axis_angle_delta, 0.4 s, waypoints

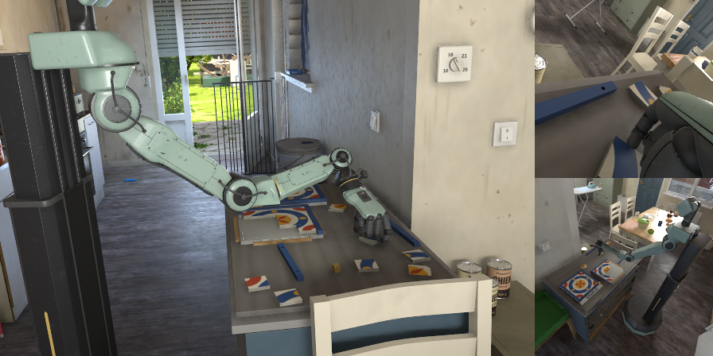R 741 214 16, 1 0 -100, 61 -79 1, 31, tips 21 22 132, 21 90 133, 8 53 83, -14 48 74. Base. Camera 560 -1166 617, -9 96 -27, 100 8 -5

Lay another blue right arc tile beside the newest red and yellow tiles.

position: -0.1 -0.1 1.3; rotation: 0.45 0.59 0.67 0.9; gripper: 1.6; thumb: 0.0 0.7 -0.1; index: 0.1 -0.8 -0.2; middle: 0.0 0.0 -0.5; ring: 0.0 0.1 -0.4
base: 0.0 0.0 0.0
